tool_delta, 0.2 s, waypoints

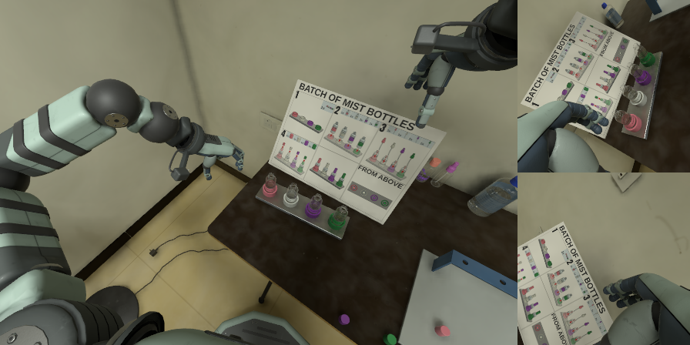R 250 216 311, 0 100 3, 26 -3 97, 81, tips 13 -10 103, 18 89 104, 3 90 105, -11 90 102. L -84 438 347, 0 100 0, -89 0 -45, 65, tips 13 0 104, 20 -78 105, 5 -78 105, -8 -34 55. Base. Head 13 52. Camera 650, 0 79 61, 100 0 0

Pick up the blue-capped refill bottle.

R467508527488508516500 L500500500500500500499t500500500i500500500m500500500r500500500 B500500500
